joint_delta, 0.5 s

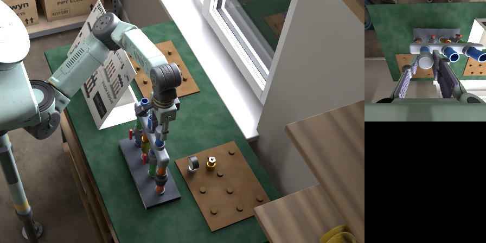R joints -28 117 63 104 56 107 93, 561 -218 1080, 0 0 -100, 2 100 0, 33. Torso joints 610. Base. Camera 121 -1113 2431, 30 53 -79, 91 -40 8

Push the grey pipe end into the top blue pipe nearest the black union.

R495481516530517478492467 B500500500
